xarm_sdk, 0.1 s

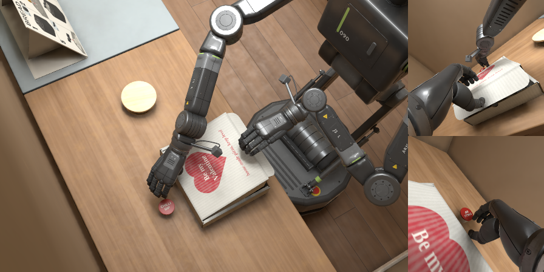R 701 -34 50, 24 11 -97, 89 38 26, 27, tips 15 26 124, 21 67 126, 4 67 125, -12 68 122, -27 70 109. L 434 13 140, 43 -5 -90, -89 11 -44, 47, tips 15 -16 124, 21 -78 125, 4 -78 125, -12 -78 122, -27 -80 109. Base. Camera 969 343 1464, -30 -29 -91, -80 60 7
right.set_servo_cartesian([701.3, -33.8, 49.6, 164.9, -0.2, 113.1])
right.set_gripper_position(235)
right.move_thumb(15.2, 25.8, 124.5)
right.move_index(20.7, 67.3, 125.6)
right.move_middle(4.1, 67.4, 124.8)
right.move_ring(-12.5, 68.4, 121.9)
right.move_little(-27.4, 70.4, 109.2)
left.set_servo_cartesian([433.8, 13.2, 139.7, -154.1, 0.2, -97.0])
left.set_gripper_position(416)
left.move_thumb(15.3, -16.0, 123.9)
left.move_index(21.2, -77.7, 124.9)
left.move_middle(4.0, -78.1, 124.7)
left.move_ring(-12.4, -78.0, 121.5)
left.move_little(-27.3, -79.9, 109.3)
base.move(0.0, 0.0, 0.0)

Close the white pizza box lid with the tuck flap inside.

right.set_servo_cartesian([701.5, -32.8, 49.5, 164.9, -0.3, 113.1])
right.set_gripper_position(234)
right.move_thumb(15.1, 25.8, 124.5)
right.move_index(20.7, 67.1, 125.5)
right.move_middle(4.0, 68.3, 125.0)
right.move_ring(-12.5, 68.6, 121.9)
right.move_little(-27.4, 70.4, 109.4)
left.set_servo_cartesian([434.1, 13.5, 138.1, -153.7, 0.3, -97.0])
left.move_thumb(15.9, -15.3, 123.9)
left.move_middle(4.0, -78.5, 124.8)
left.move_little(-27.3, -80.0, 109.3)
